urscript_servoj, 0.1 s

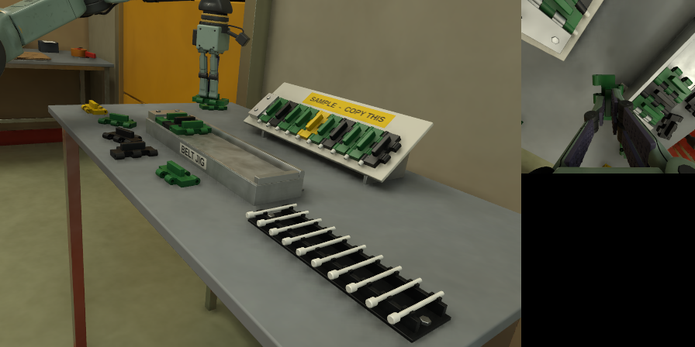R joints -37 113 81 96 66 97 -11, 707 -129 109, 1 1 -100, -78 -63 -1, 9. Torso joints 587. Base. Camera 190 -1006 269, 59 73 -34, 80 -59 11
servoj([-0.6408, 1.9726, 1.4087, 1.6676, 1.1606, 1.6845, -0.1907])
rq_move(235)
set_torso([0.587])
set_base([0.000, 0.000, 0.0000])

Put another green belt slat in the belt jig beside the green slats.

servoj([-0.5729, 1.9585, 1.3781, 1.7268, 1.1527, 1.6852, -0.6043])
rq_move(241)
set_torso([0.588])
set_base([0.000, 0.000, -0.0001])
